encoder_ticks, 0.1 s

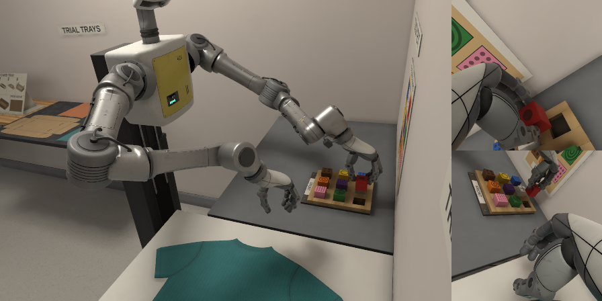R joints 48 74 -68 121 57 -40 28, 584 -267 912, -2 0 -100, 76 64 -1, 38, tips 14 24 134, 25 78 136, 7 78 136, -11 79 131. L joints 61 12 -59 63 23 -70 66, 798 -13 882, 2 0 -100, -100 -5 -2, 31, tips 15 -27 134, 25 -73 135, 7 -74 136, -11 -68 131. Torso joints 758. Base. Camera 831 -1017 1528, -41 78 -47, 91 41 -11
2589,2894,1278,3429,2694,1590,2365,38,14,24,134,25,78,136,7,78,136,-11,79,131,2739,2185,1380,2765,2307,1253,2797,31,15,-27,134,25,-73,135,7,-74,136,-11,-68,131,758,0,0,2048

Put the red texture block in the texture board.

2590,2894,1278,3429,2694,1590,2366,38,14,24,134,25,78,136,7,79,136,-11,79,131,2738,2163,1370,2736,2306,1285,2781,16,17,-48,128,24,-61,132,6,-67,133,-11,-68,131,758,0,0,2048
